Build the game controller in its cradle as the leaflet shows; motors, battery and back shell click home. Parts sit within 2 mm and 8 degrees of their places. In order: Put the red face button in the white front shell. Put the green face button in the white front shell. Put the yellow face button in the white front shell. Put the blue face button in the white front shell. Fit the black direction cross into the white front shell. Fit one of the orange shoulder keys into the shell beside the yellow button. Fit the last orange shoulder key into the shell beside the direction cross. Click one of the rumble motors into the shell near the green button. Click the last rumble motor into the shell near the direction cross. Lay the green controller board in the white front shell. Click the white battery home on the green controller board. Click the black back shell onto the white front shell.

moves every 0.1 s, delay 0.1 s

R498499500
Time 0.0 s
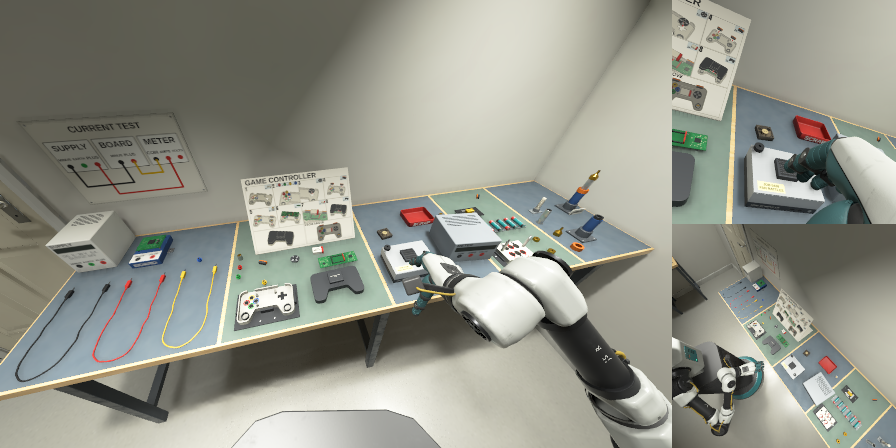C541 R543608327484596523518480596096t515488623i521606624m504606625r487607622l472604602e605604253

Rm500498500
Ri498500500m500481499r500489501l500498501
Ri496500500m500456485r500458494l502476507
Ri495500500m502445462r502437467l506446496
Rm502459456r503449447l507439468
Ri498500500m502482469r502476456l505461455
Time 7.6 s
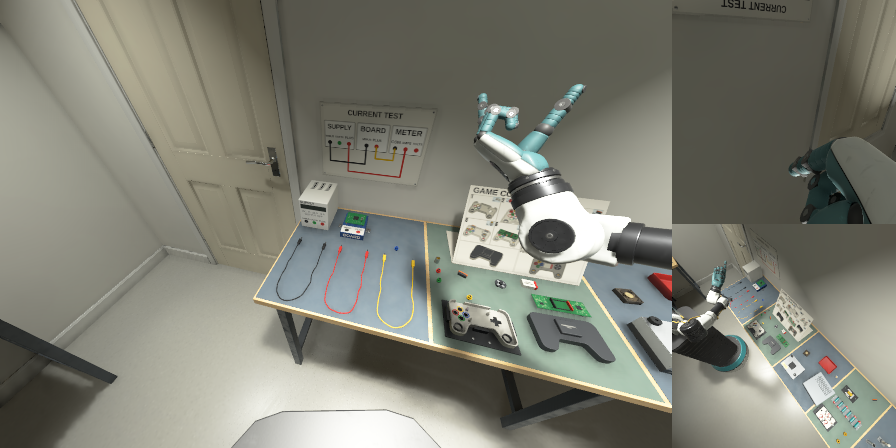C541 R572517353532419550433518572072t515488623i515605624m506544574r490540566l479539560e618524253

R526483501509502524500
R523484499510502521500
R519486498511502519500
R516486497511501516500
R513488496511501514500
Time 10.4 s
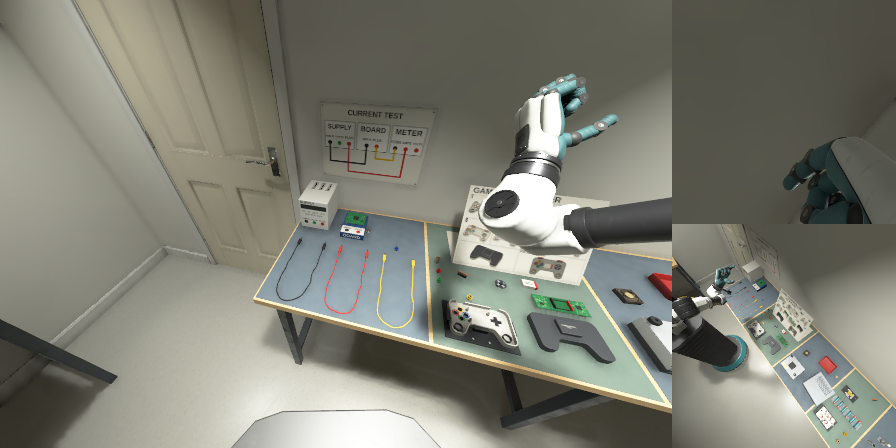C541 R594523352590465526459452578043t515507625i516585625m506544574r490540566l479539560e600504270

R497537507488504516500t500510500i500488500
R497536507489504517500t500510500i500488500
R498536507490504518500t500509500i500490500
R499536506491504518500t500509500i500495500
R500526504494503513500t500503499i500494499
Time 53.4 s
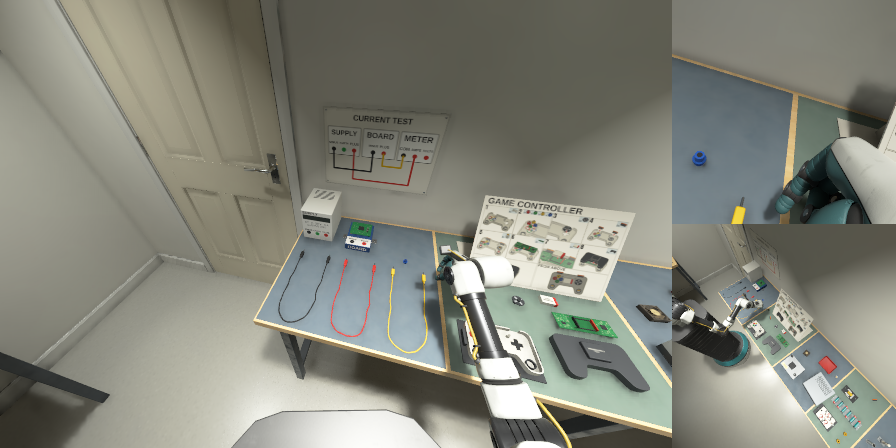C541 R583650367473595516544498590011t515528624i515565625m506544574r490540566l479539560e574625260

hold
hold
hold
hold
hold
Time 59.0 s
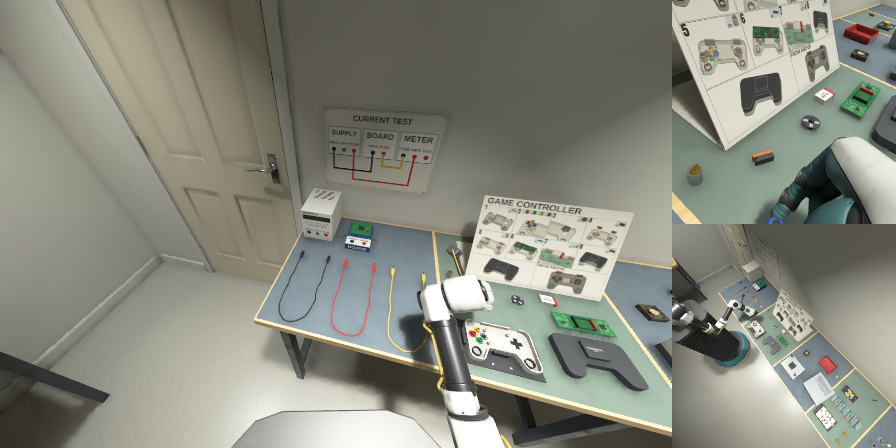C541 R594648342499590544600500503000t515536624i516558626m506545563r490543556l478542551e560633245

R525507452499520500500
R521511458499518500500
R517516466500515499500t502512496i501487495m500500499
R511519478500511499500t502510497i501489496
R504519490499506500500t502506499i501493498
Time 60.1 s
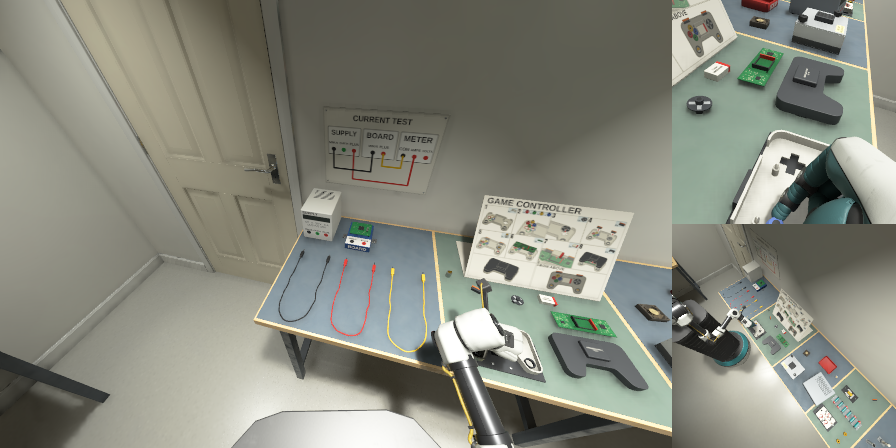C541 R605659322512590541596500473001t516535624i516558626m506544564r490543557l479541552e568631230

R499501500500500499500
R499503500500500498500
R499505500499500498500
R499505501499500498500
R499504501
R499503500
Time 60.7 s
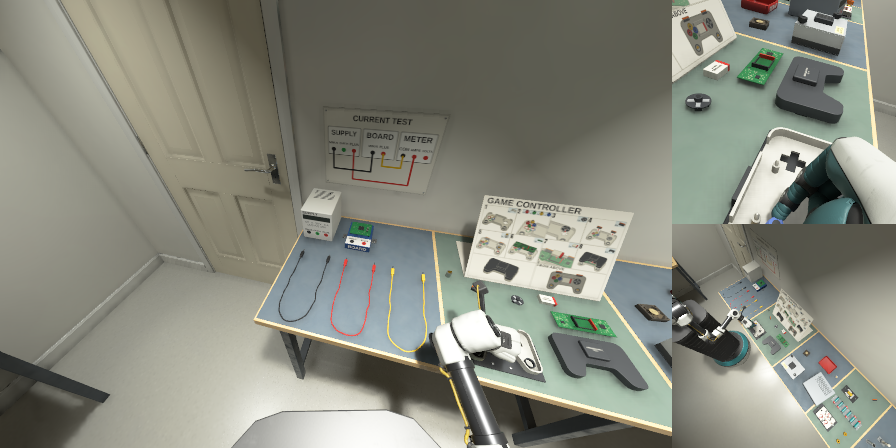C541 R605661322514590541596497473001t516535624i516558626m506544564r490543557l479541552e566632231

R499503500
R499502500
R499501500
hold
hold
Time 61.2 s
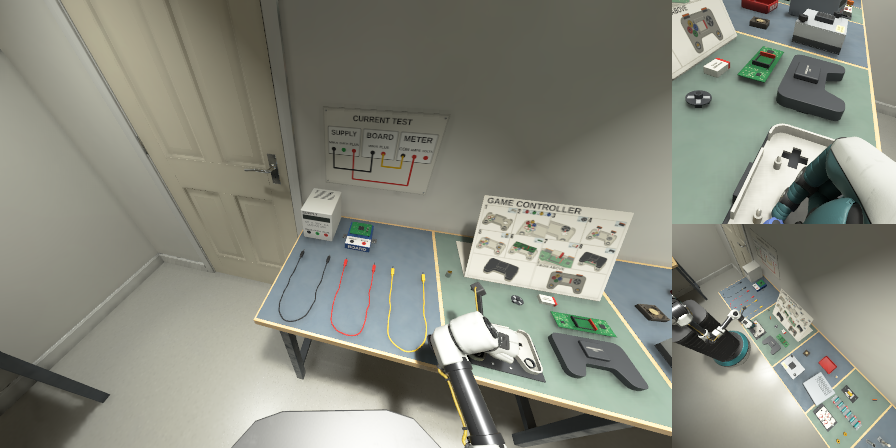C541 R605663322514590541596497473001t516535624i516558626m506544564r490543557l479541552e565632230

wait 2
Rt500505499i500495499m500500501r500500501
Rt500502500i500498500m500500501r500500501
Rt500499500i500501500m500500499r500500499
Rt500497500i500503500m500500499r500500499
Rt500496499i500503499
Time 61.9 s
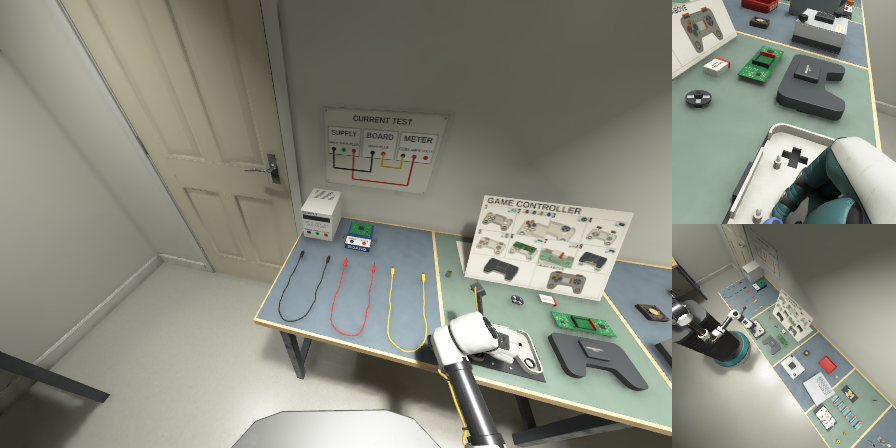C541 R605663322514590541596497473002t516535625i516559626m506544565r490543558l479541552e565632230

Rt500497500
Ri500502500m500500501r500500501l500500501
Rm500500502r500498504l500499504
Rr500498504
R499498501m500500502
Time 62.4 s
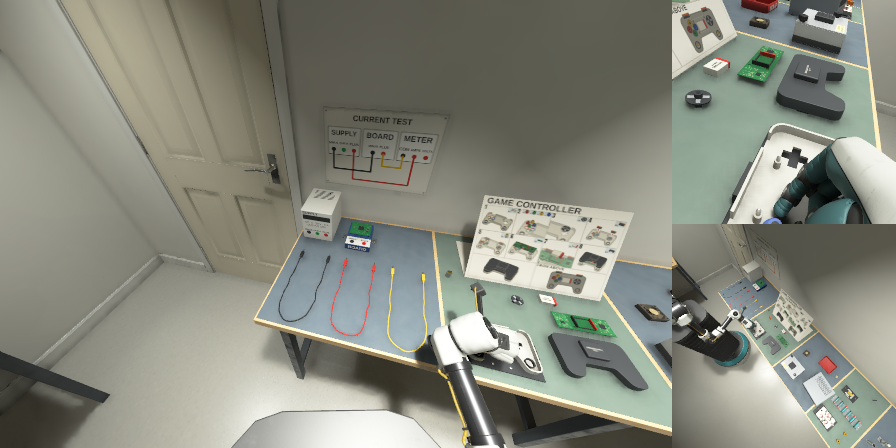C541 R605663322514590541596497473007t516531624i516563626m507544565r490542559l478541553e565632230

R499496501m500500502r500500502
R499492500m500500502
R499486500m500500502r500500502l500500502
R499479500t499500500m500500502r500500502l501499502
R499475500m500500502l501499503
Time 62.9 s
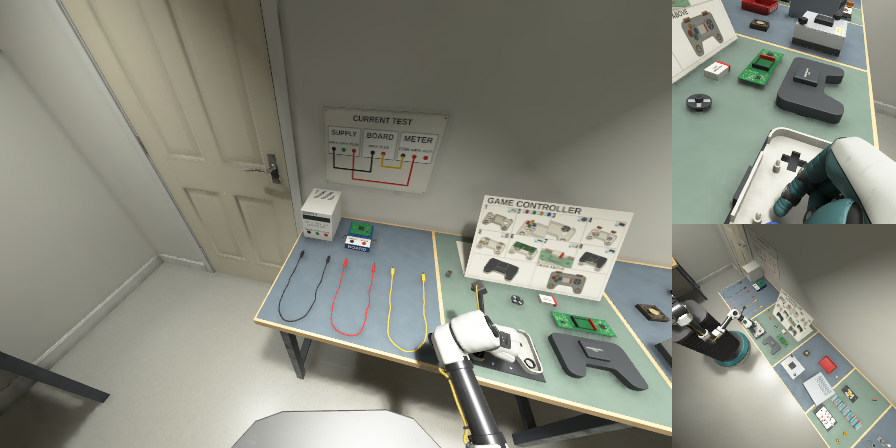C541 R605659322514590541596497473007t516531624i516563626m507544568r490541563l478540557e566632231

R499483500m500500502r500500502
R499492500m500500502l500500501
Rm500500502r500500502
Rm500500502
Rm500500502
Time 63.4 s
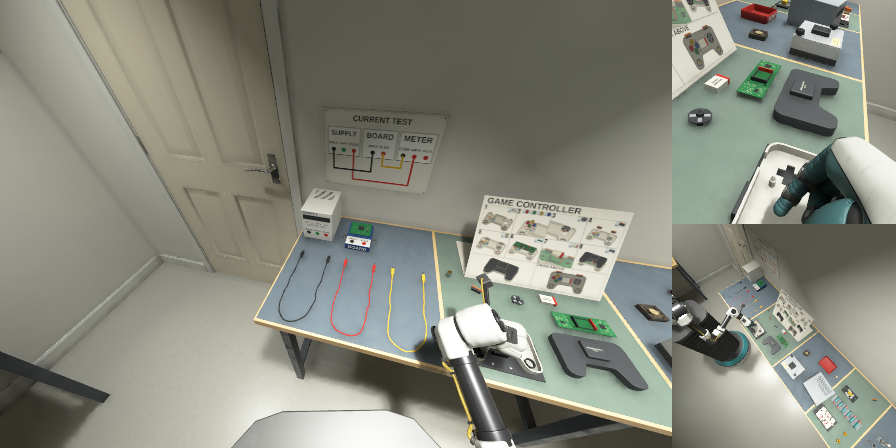C541 R605654322514590541596497473007t515531624i516563626m507544571r491541566l479539559e568631232

Rm500500502
R499499501
Rm499500502
R499499501
Rm500500501
hold
Ri499500500
hold
Rt500499500i499502500
Rt500490502i499512502
Rt500475502i499528501
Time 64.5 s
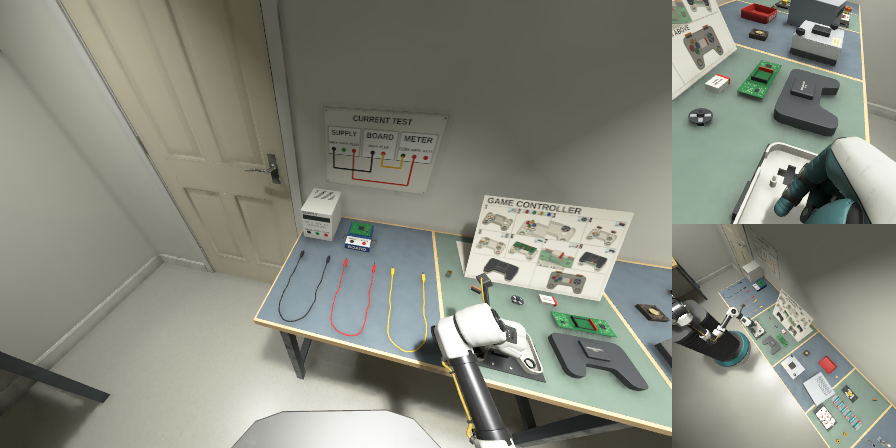C541 R605654323514590541596497473011t515529625i515566626m507544574r491541566l479539559e568631232

Rt500464499i499536498
Rt500467497i501530496
hold
hold
hold
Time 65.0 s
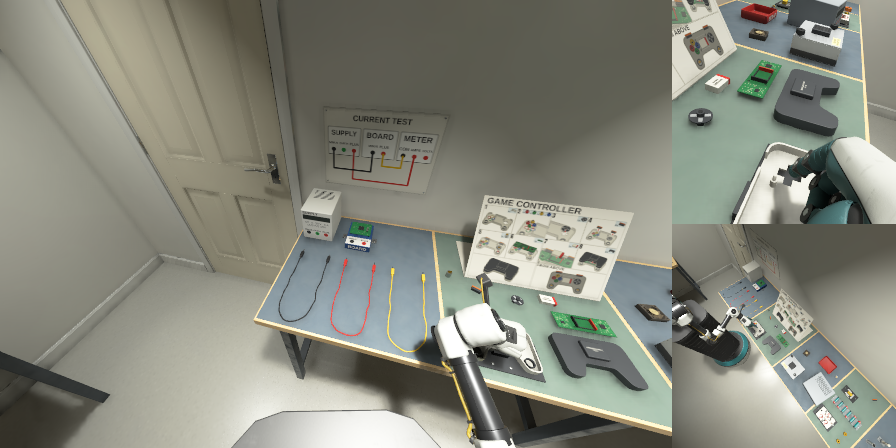C541 R605654322514590541596497473070t515489623i515605624m506544574r491541566l479539559e568631232

hold
B499499501
B497496503
B494491506
B490485509
B486480512
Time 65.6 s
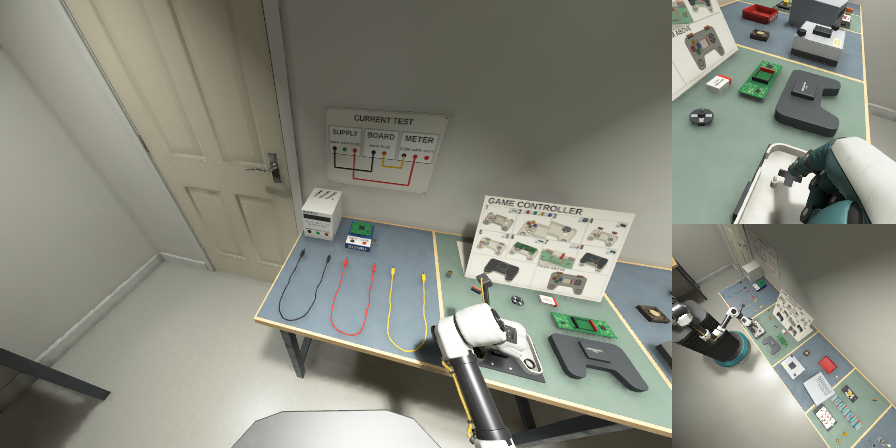C541 R605654322514590540596497473072t515488623i515606624m506544574r490541566l479539559e569631231

B483476515
B480472517
B478469519
B476465522
B475463523
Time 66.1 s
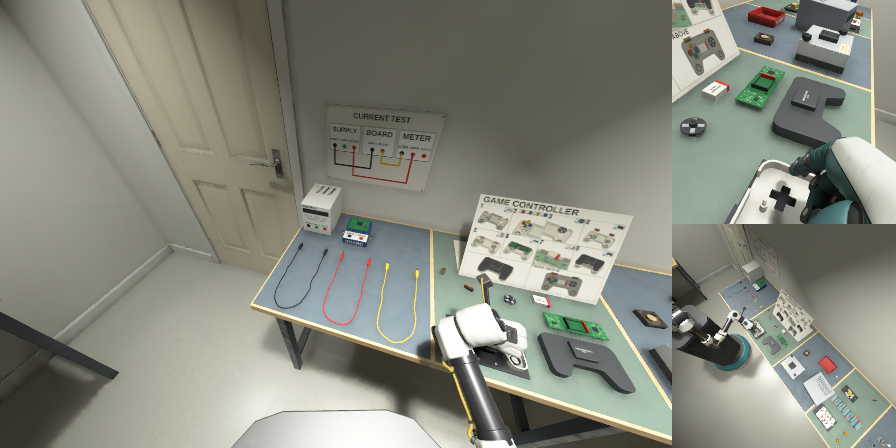C541 R605654322514590540596497473072t515488623i515606624m506544574r491541566l479539559e570631231

B474462523
B473462524
B473461525
B473462524
B474463523
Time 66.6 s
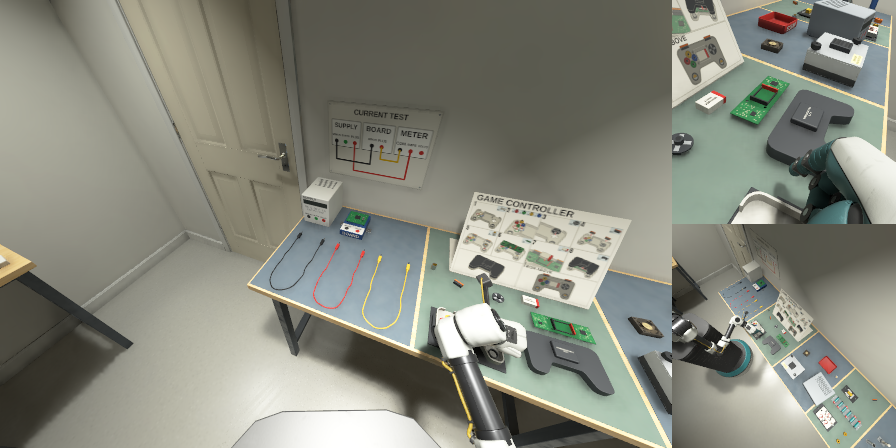C541 R605654323514590541596497473072t515488623i515606624m506544574r490541566l479539559e570631231

B476465521
B478468520
B480472518
B483476515
B486480512
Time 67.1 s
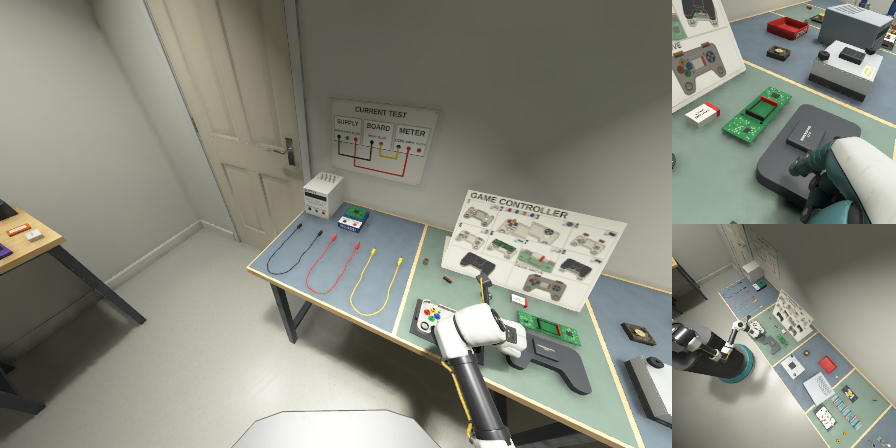C541 R604654323514590541596497473072t515488623i515606624m506544574r490541566l479539559e568632232

B489484510
B493490507
B496495503
hold
hold
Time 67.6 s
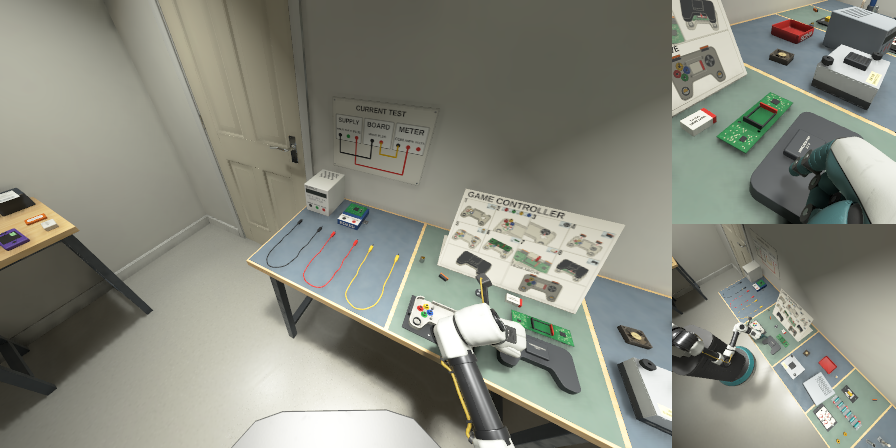C541 R604654323514590541596497473072t515488623i515606624m506544574r491541566l479539559e566632233

R499499501
hold
hold
hold
hold
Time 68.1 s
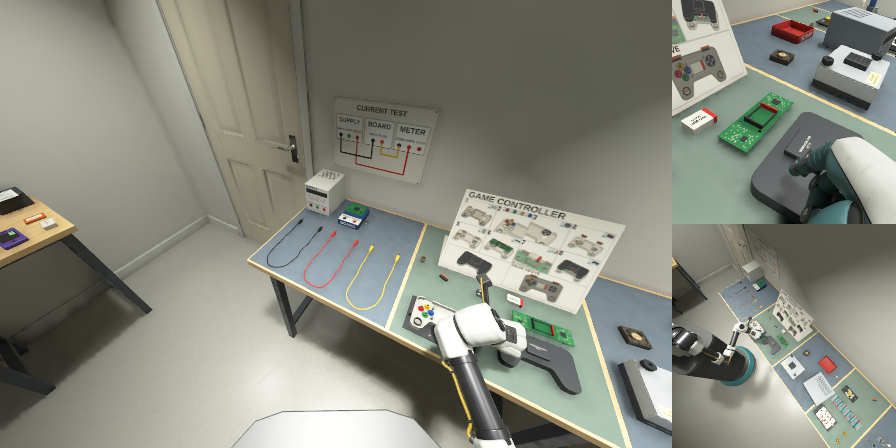C541 R605654323514590541596497473072t515488623i515606624m506544574r490541566l479539559e568631232

hold
R506501515497497501500t501512502i500493502
R515504530494493502500t501516501i500489502
R522506543491490503500t500514499i500488501
R523507547490489503500t500509494i500488496
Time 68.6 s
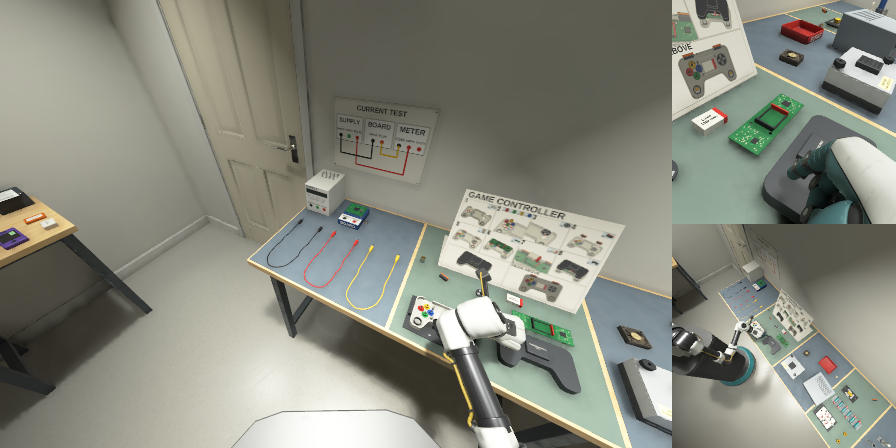C541 R609655330510593536598498479054t516501625i515596626m506544574r491541566l479539559e572630242

R523506548490489502500t500510487i500490491
R521506545491490502500t501510484i501487482
R519506539492491501500t501510488i501490486
R515507531494492501500t501512494i501490492
R510508522495494500500t501510498i501490499
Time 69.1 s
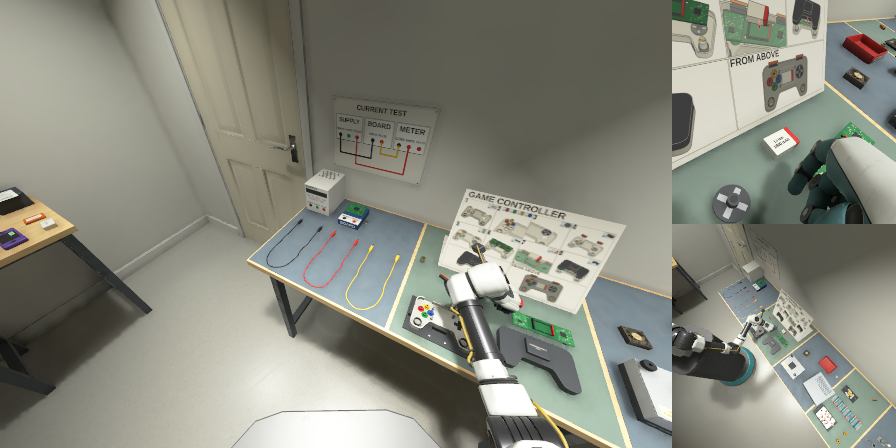C541 R618659350501597523600500495030t517515609i516578609m506544574r490541566l479539559e573625262

R506508514496495500500t500507499i500496499
R502505506t499501499i500499499m500500499r500500499
Rt500498500i501495500m499500500r500499500
Rt501504500i501495500
Rt501503500
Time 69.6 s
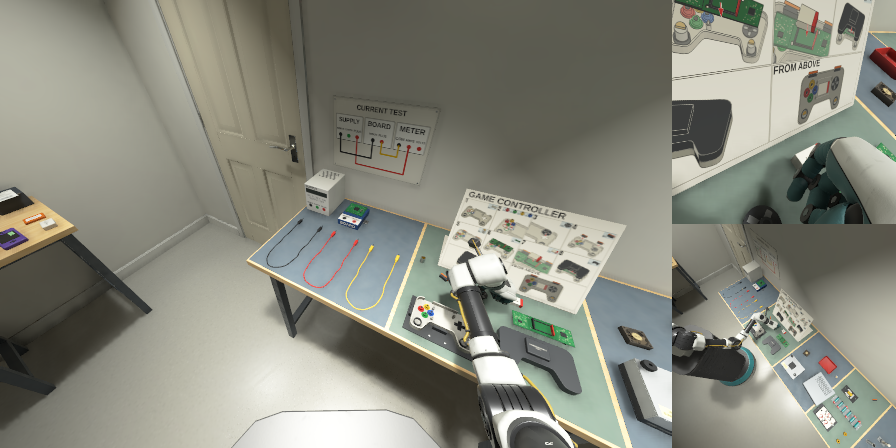C541 R622663357499599517600500503017t517524607i517568608m506544574r491540566l479539559e572622270

Rt500504500i500498500
Rt500499500i500499500m501500500
Rt500501499i500496499m501500499r499501499l500500499
R499498498t500501500i500499500m501500500r499500500l500500501
Rt500502499i500497499r500500499l501500500
Rt500501500i500501500m500500501r500500501l500500501
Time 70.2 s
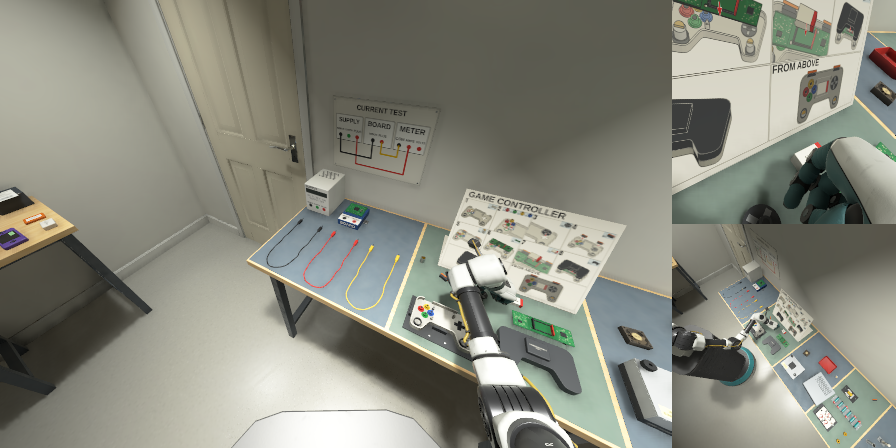C541 R622663356499599517600500502010t517529606i518563607m507544574r490540566l479539559e572622270

hold
Ri500502501
hold
R500501501
R500507503
R499511504
R499512504
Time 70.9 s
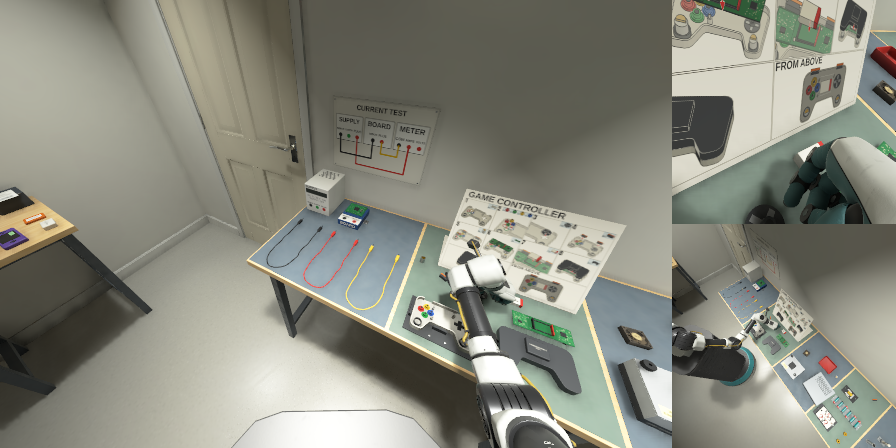C541 R622666357499599517600500502010t517529606i518565608m507544575r490540567l478539560e571622271

R499508503
R499504501
R499501500
hold
hold
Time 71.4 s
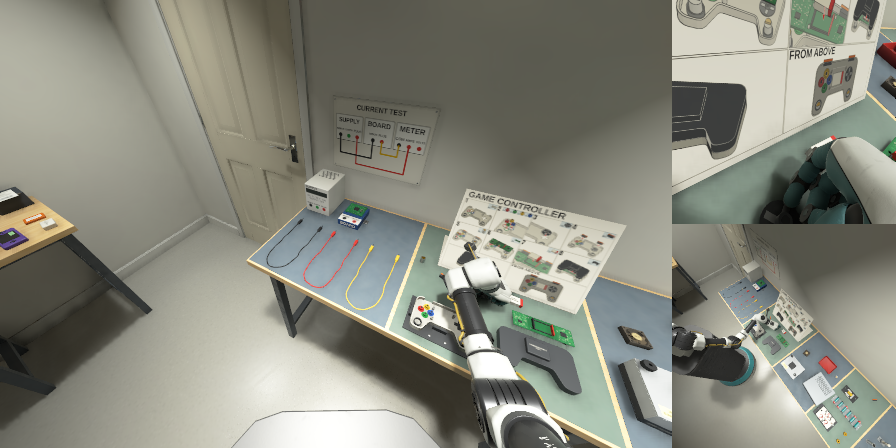C541 R622669359500599517600500502010t517529606i518565608m507544575r490540567l478539560e570621273

Rt500505500i500495500
hold
Ri500495500
Ri500495500
Ri500495500
Rt500499500i500499500
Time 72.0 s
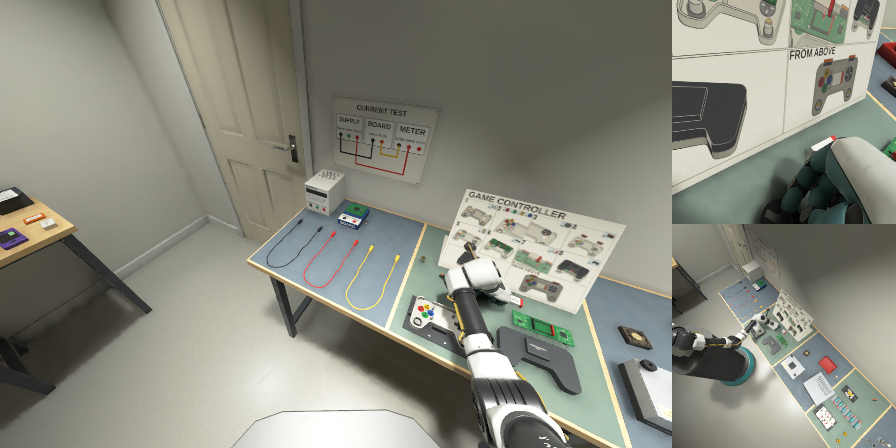C541 R622669359499599517600500502003t517534606i518559608m507544575r490540567l478539560e570621273

Rt500500499i500499499m500500499r500500499l501500499
Rt501504497i501497497m500500497r500500497l501500497
Rt501506497i501494497
Rm500500497r500500497l501500497
Rt500505499m500500497r500500497l501500497
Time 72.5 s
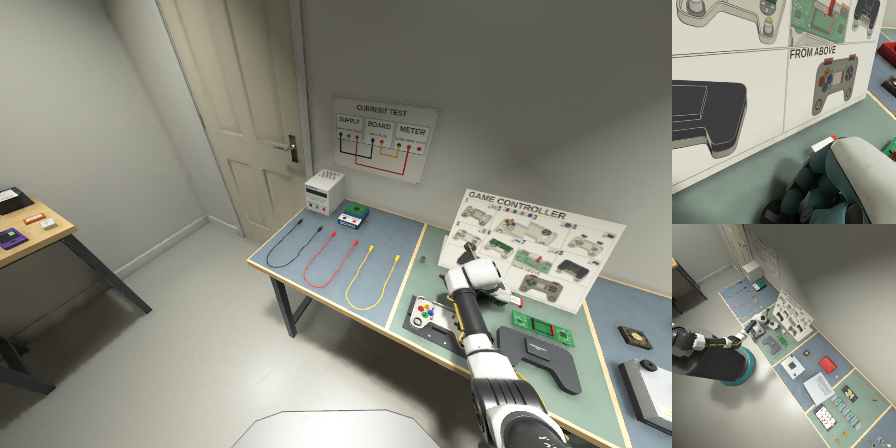C541 R622669358499599517600500502001t518534605i519557607m507544572r490540564l479539558e570621272

Rt500502499i501496499m500500497r500500497
Rt500502499i500497499m500500497r500500497l500500498
Rt500502499m500500497r500500497l500501498
R499492499m500500497r500501498
R499481499
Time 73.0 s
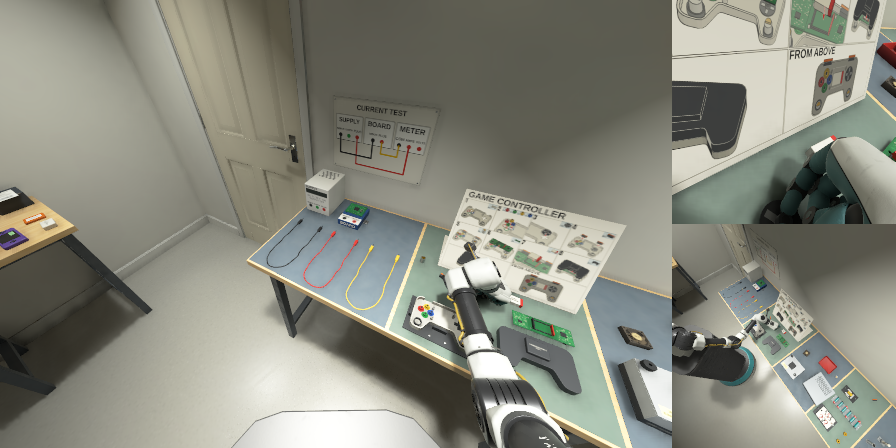C541 R622669359500599517600500502001t518534605i518557607m507544568r490540560l479539554e570621273

R498472497500495499500
R494471494500488500500
R488476489500482500500r500501499l500501500
R484481485500480500500
R480486482500480500500r499501499
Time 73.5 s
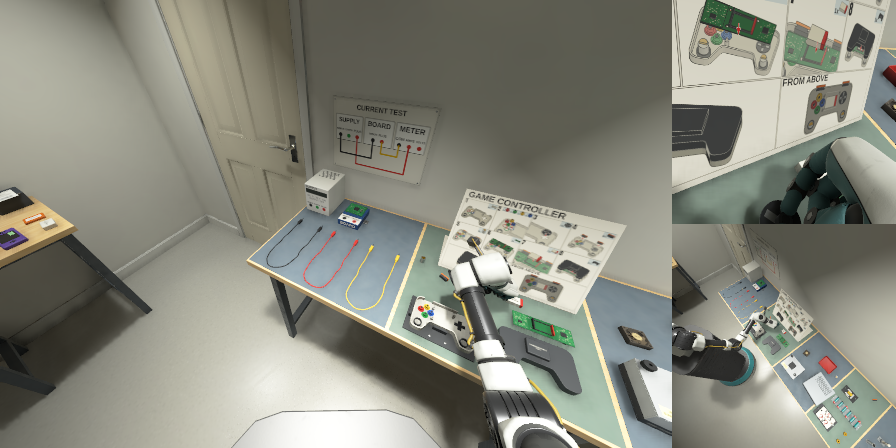C541 R619658356497599517598500520001t518534606i518557608m507544566r490541559l479541553e576623263

R479489481501481500500m500501499
R478491481500480500500t500503499i501496498r500501499l500500499
R479493481500480500500t500504498i501495497m500501498
R479495481500481500500i501494497r500501498l500500498
R478497481500481501500t500505498
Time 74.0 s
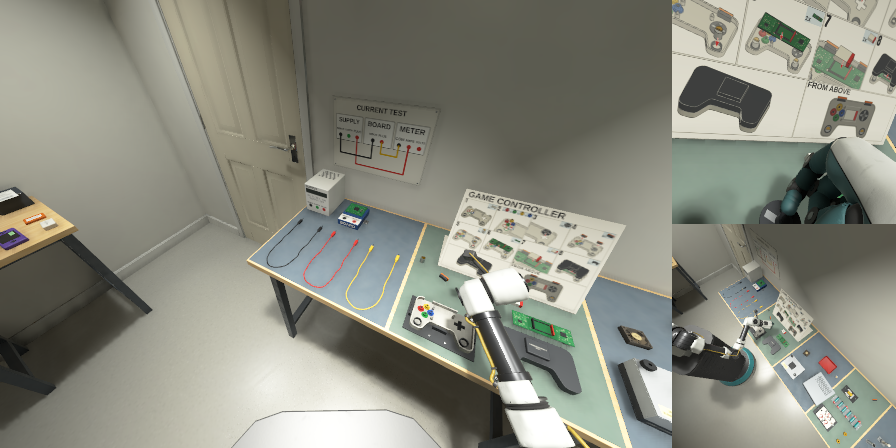C541 R608654347492599515585499552001t518535606i519557608m507545564r490542557l478541552e584624245

R477498481500480501500t500503499i501496498m500500499l500501499
R478500481500480500500t500502499i501497498
R478502481500481500500i501496498
R478504481500481500500
R479507482500480500500i500497498m500500501r500500501l501499501
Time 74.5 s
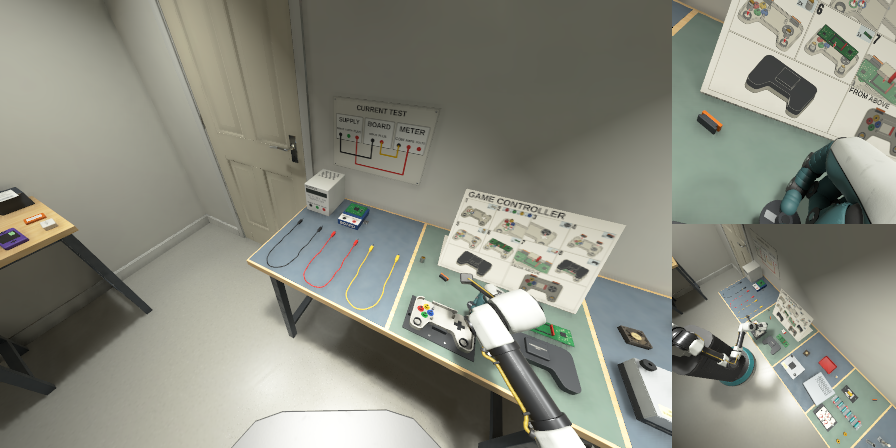C541 R597654337488599511563499578002t518535606i519557608m507545563r490543556l478542551e592619230

R481512484500480500500
R487515490501485501500i500496498
R493517495500492501500
R498514499500497500500m500499501
R499507501r500500501l500500501
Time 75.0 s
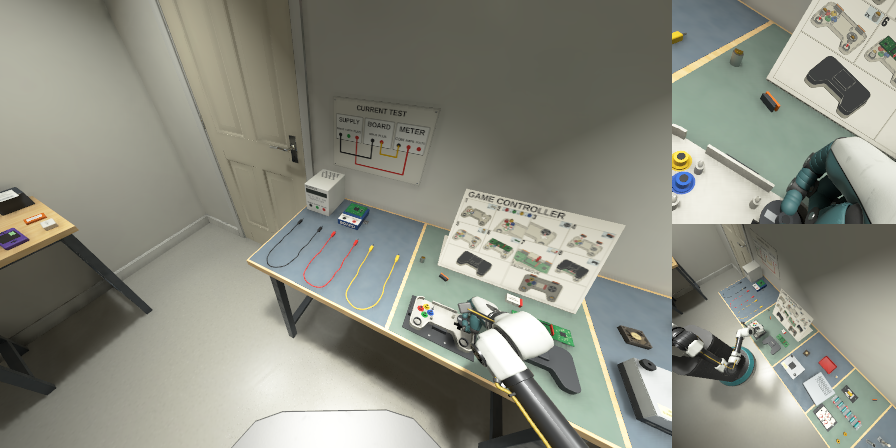C541 R591661331485598508542499591002t518535606i518557608m507545564r490542557l478541552e594616224

hold
hold
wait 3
R499499501
hold
R499499501
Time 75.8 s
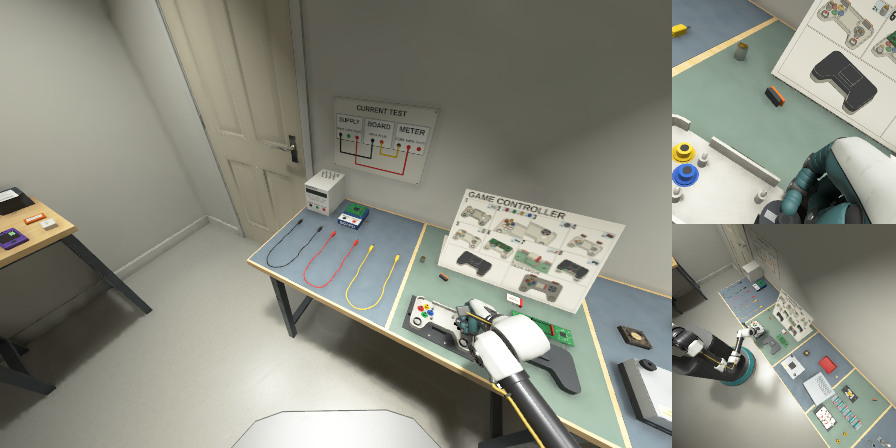C541 R591663331485599508542499591001t518535606i518557608m507544565r490542558l478541553e592618224

hold
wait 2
R499500500
R499502500501499500500
R498504500501498500500
R498504500501498499500
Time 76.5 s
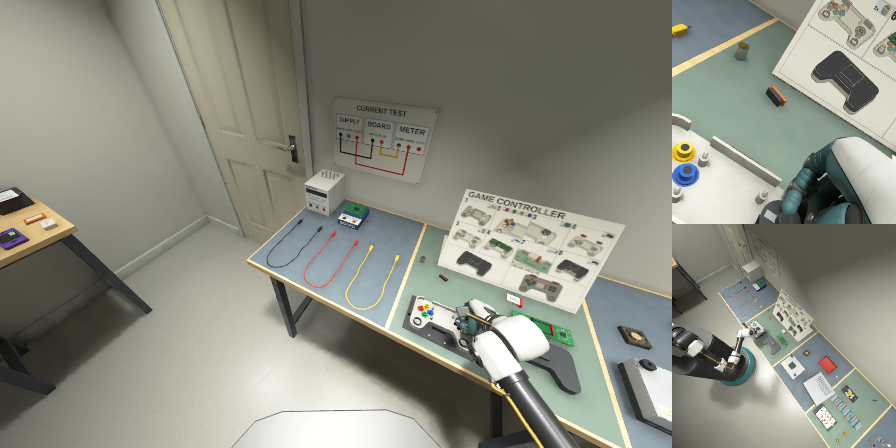C541 R591664331485598509540498591001t518535606i518557608m507544565r490542558l478541553e592618223

hold
R499499500
hold
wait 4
R499500500
R500502501
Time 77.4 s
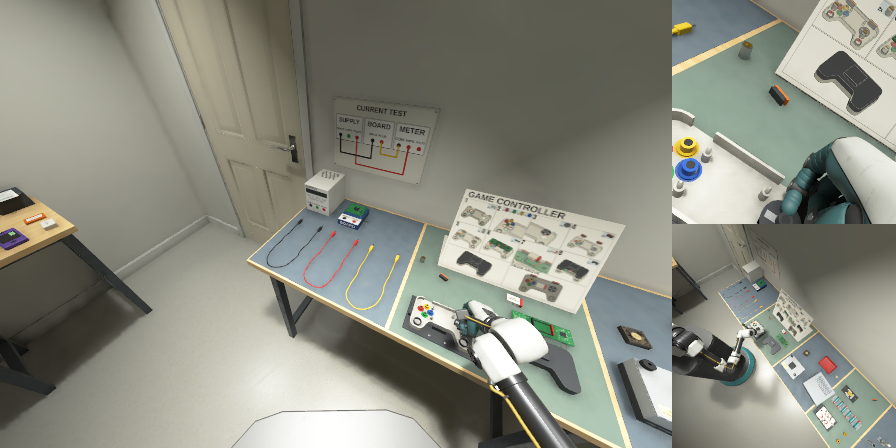C541 R591665331486599509540497592001t518535606i518557608m507544565r490542558l478541553e591618223

R500504501
R499504501
R498503500t500501500
hold
hold
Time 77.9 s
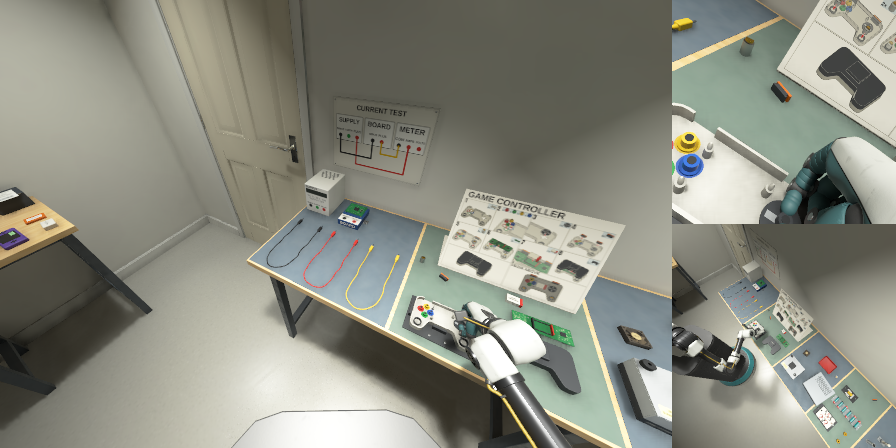C541 R591667331485599509540497592001t518534606i518557608m507544565r490542558l478541553e589619223

Ri501497498
hold
hold
Rt500501500i500499500
Rt500499500i499501500
